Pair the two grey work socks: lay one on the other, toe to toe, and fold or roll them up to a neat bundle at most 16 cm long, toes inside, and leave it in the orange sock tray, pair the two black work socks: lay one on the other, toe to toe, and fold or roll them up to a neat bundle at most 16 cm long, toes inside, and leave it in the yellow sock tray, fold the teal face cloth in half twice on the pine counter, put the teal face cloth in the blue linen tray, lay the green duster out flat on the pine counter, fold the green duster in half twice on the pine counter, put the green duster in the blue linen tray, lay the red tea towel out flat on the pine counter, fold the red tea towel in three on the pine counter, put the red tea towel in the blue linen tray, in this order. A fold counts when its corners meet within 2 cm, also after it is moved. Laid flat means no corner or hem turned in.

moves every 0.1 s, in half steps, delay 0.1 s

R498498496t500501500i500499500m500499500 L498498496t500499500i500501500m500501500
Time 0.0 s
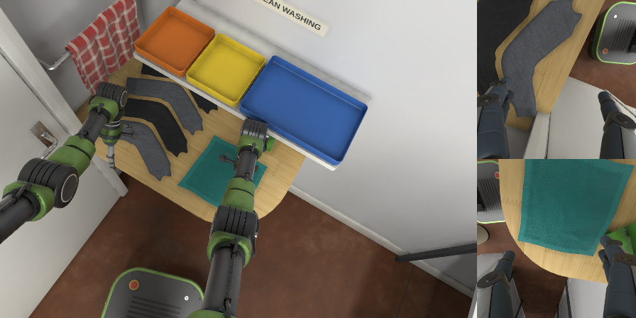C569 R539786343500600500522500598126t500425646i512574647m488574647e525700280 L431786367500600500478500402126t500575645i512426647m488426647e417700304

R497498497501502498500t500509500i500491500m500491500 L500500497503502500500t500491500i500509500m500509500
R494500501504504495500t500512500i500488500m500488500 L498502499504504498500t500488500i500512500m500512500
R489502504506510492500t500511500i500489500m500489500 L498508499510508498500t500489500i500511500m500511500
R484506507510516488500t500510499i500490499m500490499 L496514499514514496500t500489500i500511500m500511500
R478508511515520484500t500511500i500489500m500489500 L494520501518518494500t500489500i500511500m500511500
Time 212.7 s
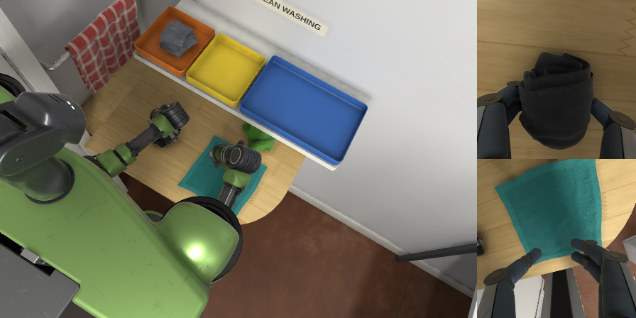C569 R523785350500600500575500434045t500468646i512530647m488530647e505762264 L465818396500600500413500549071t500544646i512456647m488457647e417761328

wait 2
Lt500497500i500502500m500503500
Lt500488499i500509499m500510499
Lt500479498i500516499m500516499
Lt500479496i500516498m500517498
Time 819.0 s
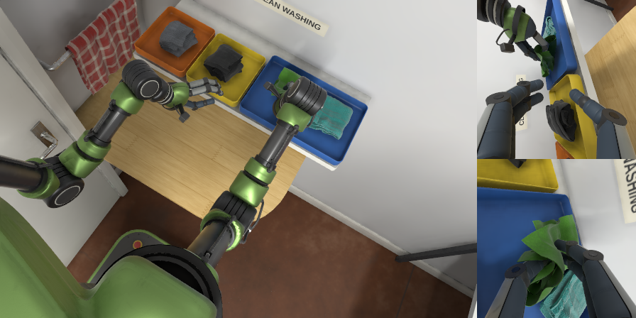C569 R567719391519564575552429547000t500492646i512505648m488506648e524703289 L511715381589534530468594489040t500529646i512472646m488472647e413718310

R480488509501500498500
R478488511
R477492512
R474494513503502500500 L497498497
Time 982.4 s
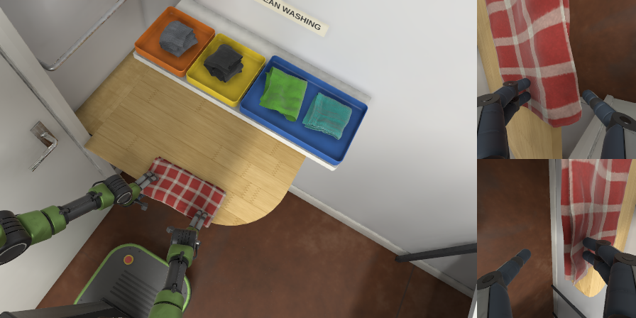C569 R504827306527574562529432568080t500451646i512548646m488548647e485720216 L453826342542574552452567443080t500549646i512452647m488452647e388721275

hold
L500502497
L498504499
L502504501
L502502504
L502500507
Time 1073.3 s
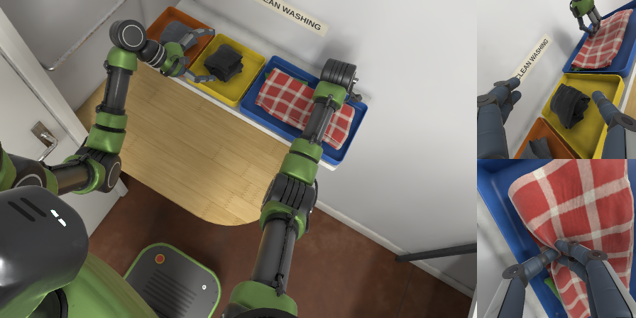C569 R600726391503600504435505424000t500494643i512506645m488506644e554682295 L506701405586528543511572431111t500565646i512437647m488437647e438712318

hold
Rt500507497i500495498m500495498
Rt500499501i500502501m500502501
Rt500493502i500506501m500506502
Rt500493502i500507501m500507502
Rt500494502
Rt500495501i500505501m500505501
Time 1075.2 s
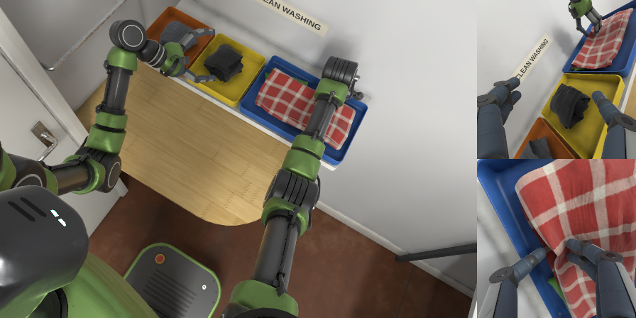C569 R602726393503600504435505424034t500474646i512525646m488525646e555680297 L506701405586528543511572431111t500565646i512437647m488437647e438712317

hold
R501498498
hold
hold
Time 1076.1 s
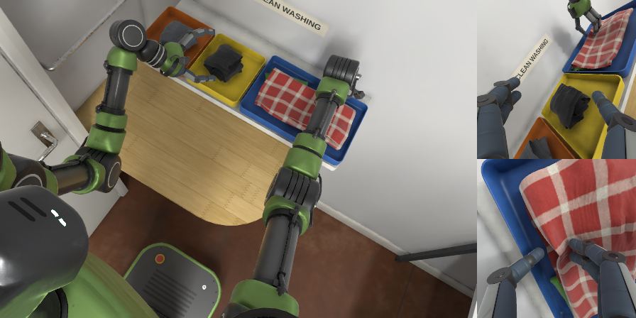C569 R602725393503600504435505424038t500472646i512527646m488527646e555679297 L506701405586528543511572431111t500565646i512437647m488437647e438712317

R499464494
R501460496503500500500
R503460490504500498500
R506460487
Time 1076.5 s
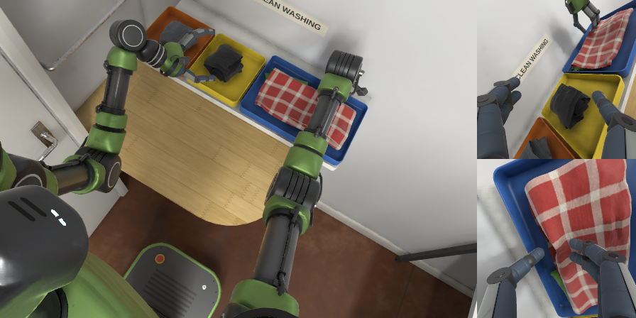C569 R602720393503600505435506424038t500472646i512527646m488527646e556678297 L506701405586528543511572431111t500565646i512437647m488437647e438712317

R508462481504498498500
R510464478504498498500
R513464472505498497500
R514466467
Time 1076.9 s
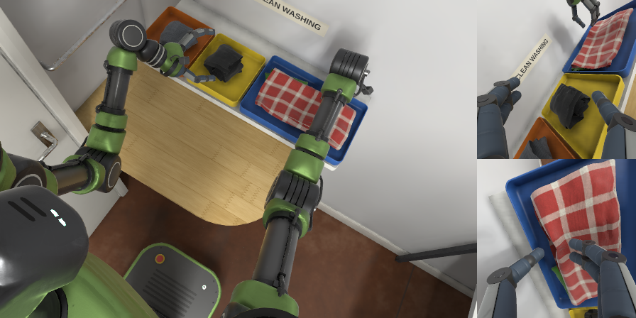C569 R603715391504600507436508424038t500472646i512527646m488527646e556680296 L506701405586528543511572431111t500565646i512437647m488437647e438712318

R517468463505500497500
R517470460
R520472460505498497500
R519476461
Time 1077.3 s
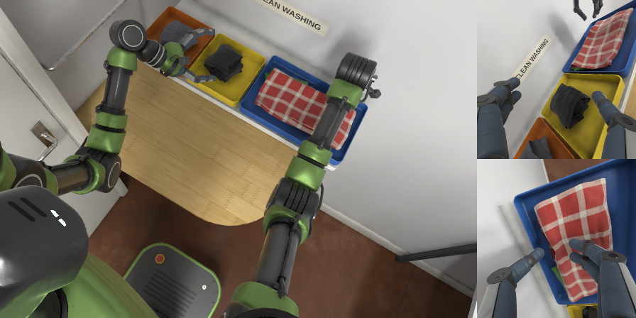C569 R606710386506599510436511424038t500472646i512527646m488527646e557684292 L506701404586528543511572431111t500565646i512437647m488437647e438712318

R516482467
R511486473501500498500
R507492482
hold
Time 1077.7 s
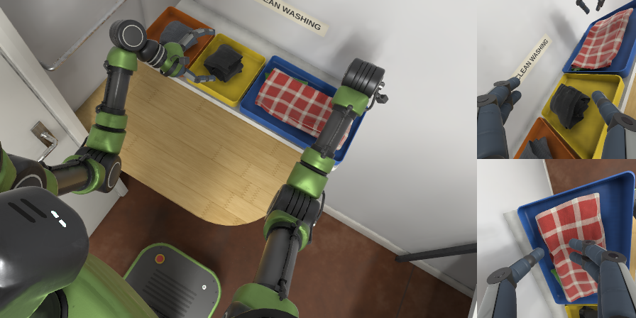C569 R609707381507599512437513423038t500472646i512527646m488527646e558687289 L506701404586528543511572431111t500565646i512437647m488437647e438712318

hold
hold
R498492490503502500500t500496500i500504500m500504500 L497496495
R495486483507504498500t500487500i500512500m500512500 L494492492501498498500
R491476472513510497500t500480500i500520500m500520500 L489488488
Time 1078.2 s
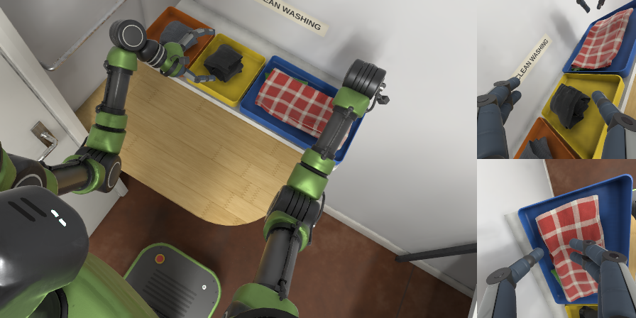C569 R609706380507599513436514424046t500468646i512531646m488531646e557688288 L506700404586528543512572431111t500565646i512437647m488437647e438712317

R489468463517514495500t500475500i500525500m500525500 L486484486503496497500
R485462455521516494500t500473500i500527500m500527500 L482482480
R484458451523520493500t500473500i500527500m500527500 L481482479503496497500t500505500i500494500m500494500
R483462448525520492500t500483500i500517500m500517500 L479484478503496497500t500510500i500489500m500489500
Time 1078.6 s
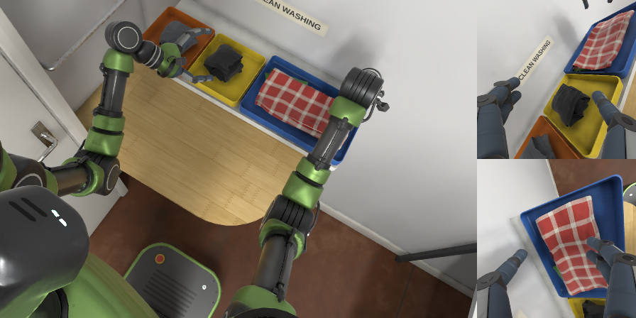C569 R607701374511597522431524431111t500435647i512563647m488563647e555695283 L504698402585526545514572432114t500566646i512435647m488435647e437713315

R483468448525522495500t500490499i500511499m500511499 L480484481504496495500m500491499
R485476449524524496500t500496499 L481488482
R485482452526524500500 L480490484503496497500
R487484453524524502500 L481492485
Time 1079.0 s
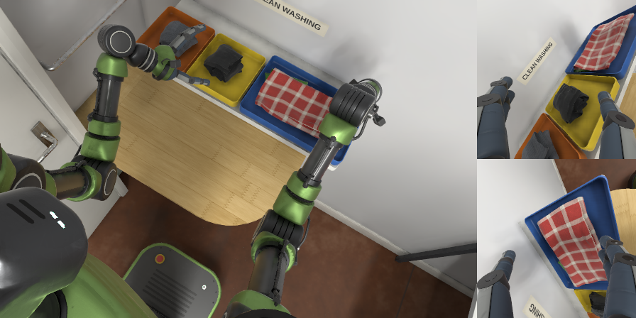C569 R605696367517593533424534444126t500425646i512574646m488574646e551702276 L501696400585524547517573434126t500575646i512425647m488427647e436715312

R487486453526524503500 L483492486503498497500
R488488454525524505500 L484492485
R488488454525526505500 L484492485503498497500
R490490456525526505500 L484494485
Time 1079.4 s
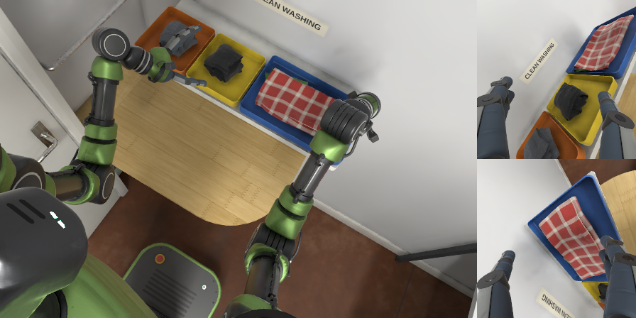C569 R603695361520589542418538458126t500425646i512574646m488574646e548706270 L498695398585522548518573434126t500575646i512426647m488426646e435715310

R488490457526524503500 L486494486501498498500
R487492456524524502500 L486494486501498498500
R487492456524524502500 L486496486501498498500
R487494456525524505500 L486496486501498498500
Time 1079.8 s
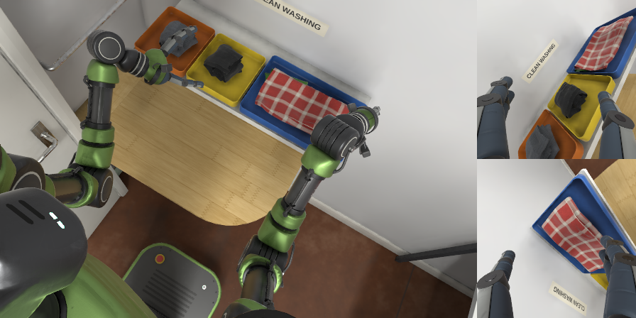C569 R601693354525582552412542477126t500425646i512574646m488574646e543711262 L496694396584521549520574435126t500575646i512426647m488426646e434716308

R487494456525524505500 L486496486503498497500
R487496456525526505500 L484496485
R487498456525526505500 L483498483503498497500
R487498456526524506500 L483498483
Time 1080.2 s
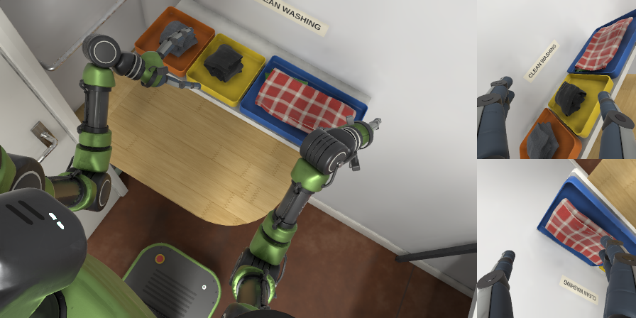C569 R600692349530576558409542492126t500425645i512574646m488574646e540714257 L494694394584520550521574436126t500575646i512426647m488426646e433717306

R487500453525522507500 L483498483501496498500
R485500452525520510500 L482498480
R485502452526518513500 L481498479501496498500
R485502452526516516500 L482498478503498497500
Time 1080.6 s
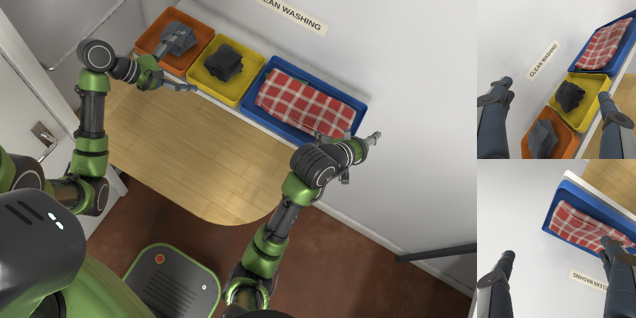C569 R598692342534569564408538509126t500425645i512574646m488574646e536717249 L491694392583519552523574437126t500575646i512426647m488426646e432718303

R486502450527516517500 L481500476503498497500
R485502449527516517500 L481500476503498497500
R485504449527516517500 L479502475
R485504449527516517500 L479500475504498498500
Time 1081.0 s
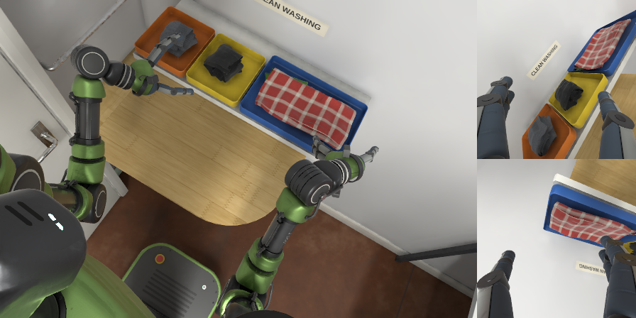C569 R595693334534561571406525523126t500425645i512574646m488574646e532719239 L488694388583516553525575438126t500575646i512426647m488426646e431719298

R484506451527514517500 L479502475
R482506449526514519500 L479502475503498497500
R482508449525514517500 L479502475501498498500
R484508451523514516500 L479502475501496498500
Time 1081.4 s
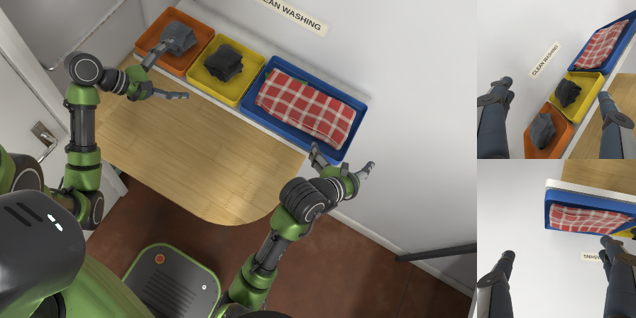C569 R593694326534554577407512533126t500425645i512574646m488574646e527721230 L485695385583515554526575439126t500575646i512426647m488426646e430720293

R487508456523514513500 L481502476
R488506464518512512500 L485502480501498498500
R491504472514508509500 L489502486
R494502482 L492500491501500498500
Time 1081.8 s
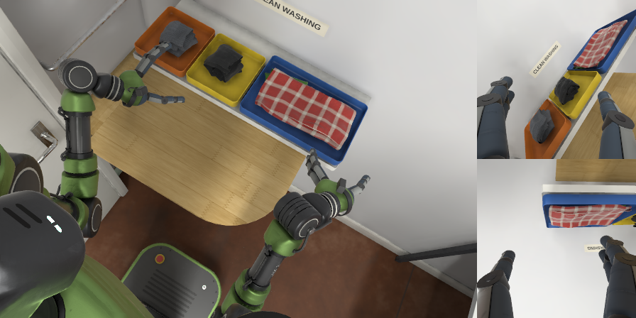C569 R591695321536548580408503540126t500425645i512574646m488574646e524721223 L482695382582514555527575440126t500575646i512426647m488426646e429720289

hold
R498500496502502501500 L498500496
hold
hold
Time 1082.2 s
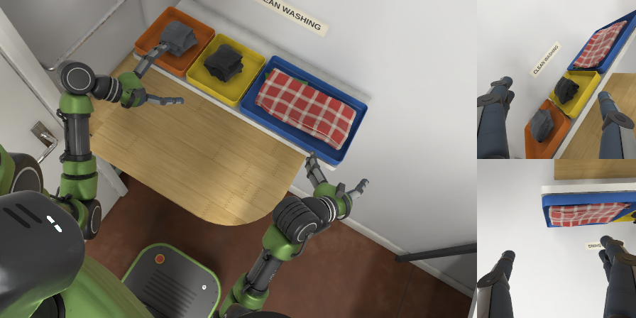C569 R591695320536547580409500541126t500425645i512574646m488574646e523721221 L482695382582514556528575440126t500575646i512426647m488426646e429720288

hold
hold
hold
hold
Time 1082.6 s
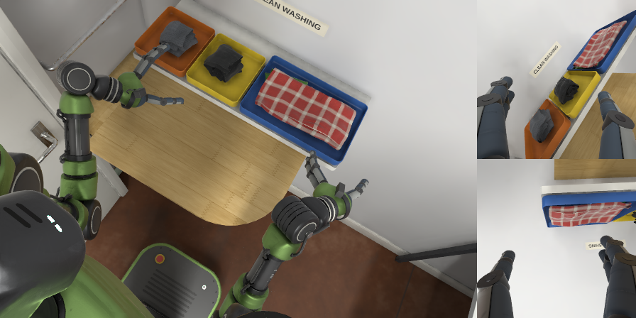C569 R591695320537547580409500542126t500425645i512574646m488574646e523721221 L482695381582514556528575440126t500575646i512426647m488426646e429720288

hold
hold
hold
hold
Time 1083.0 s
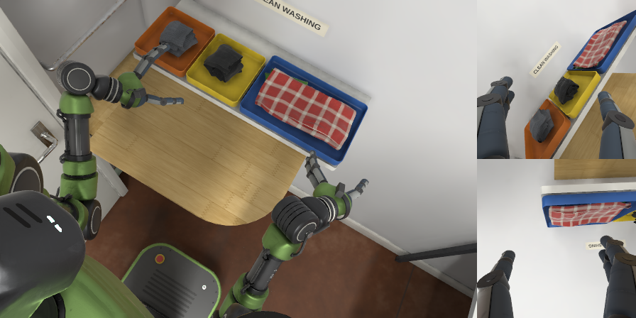C569 R591695320537547580409500542126t500425645i512574646m488574646e523721221 L482695381582514556528575440126t500575646i512426647m488426646e429720288

done
